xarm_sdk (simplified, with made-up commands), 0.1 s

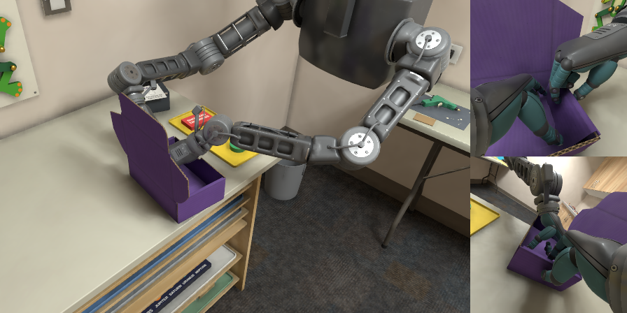R 627 -170 875, 4 21 -98, 13 97 21, 6, tips 15 31 123, 16 60 123, 6 44 69, -10 41 62. L 631 -140 843, 1 -56 -83, -100 1 -1, 64, tips 13 7 123, 15 -101 125, 6 -44 75, -10 -41 66. Base. Camera 1106 613 1577, -57 -55 -61, -73 67 8
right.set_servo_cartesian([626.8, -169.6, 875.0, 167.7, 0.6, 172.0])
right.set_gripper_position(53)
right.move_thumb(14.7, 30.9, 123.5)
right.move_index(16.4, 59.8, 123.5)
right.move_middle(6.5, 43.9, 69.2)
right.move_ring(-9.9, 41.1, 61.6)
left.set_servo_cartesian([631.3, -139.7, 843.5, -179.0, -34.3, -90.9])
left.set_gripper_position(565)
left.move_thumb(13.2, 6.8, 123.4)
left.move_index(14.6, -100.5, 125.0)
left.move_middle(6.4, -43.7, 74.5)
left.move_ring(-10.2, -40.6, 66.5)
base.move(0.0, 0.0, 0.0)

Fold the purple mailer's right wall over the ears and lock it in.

right.set_servo_cartesian([626.5, -167.3, 874.7, 167.5, 0.6, 172.0])
right.set_gripper_position(0)
right.move_thumb(16.5, 44.8, 119.6)
right.move_index(17.4, 50.9, 120.3)
right.move_middle(6.5, 43.9, 68.2)
right.move_ring(-9.9, 41.1, 61.0)
left.set_servo_cartesian([630.8, -138.8, 843.2, -179.0, -34.3, -90.9])
left.set_gripper_position(549)
left.move_thumb(15.2, 6.0, 124.1)
left.move_index(15.3, -99.7, 125.3)
left.move_middle(6.5, -43.7, 74.6)
left.move_ring(-10.2, -40.6, 66.6)
